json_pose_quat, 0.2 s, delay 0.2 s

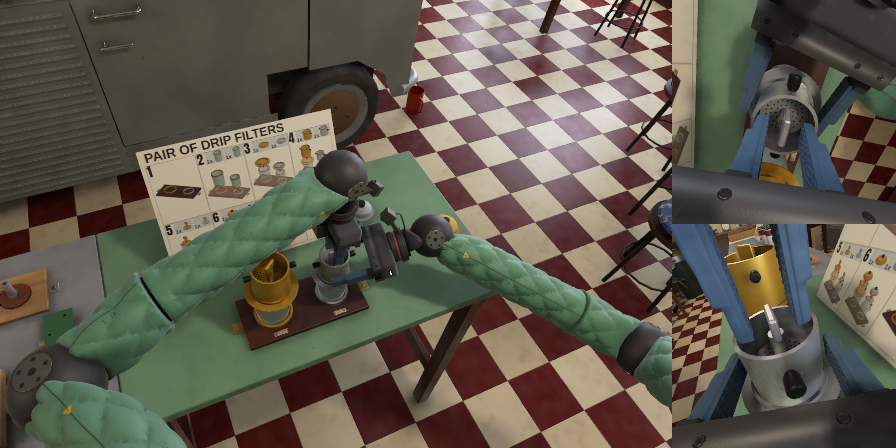R 713 157 121, 3 97 -25, 100 -3 0, 72. L 714 156 168, 0 0 -100, -99 -17 0, 29. Base. Camera 179 324 945, 60 -19 -78, -23 -97 5
{"right": {"position": [0.713, 0.157, 0.121], "rotation": [0.426, -0.567, -0.553, -0.438], "gripper": 0.072}, "left": {"position": [0.714, 0.156, 0.168], "rotation": [0.000, 0.766, -0.643, 0.000], "gripper": 0.029}, "base": [0.000, 0.000, 0.000]}

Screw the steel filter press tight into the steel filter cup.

{"right": {"position": [0.713, 0.156, 0.121], "rotation": [0.425, -0.567, -0.553, -0.438], "gripper": 0.046}, "left": {"rotation": [0.001, 0.766, -0.643, 0.001], "gripper": 0.000}, "base": [0.000, 0.000, -0.001]}
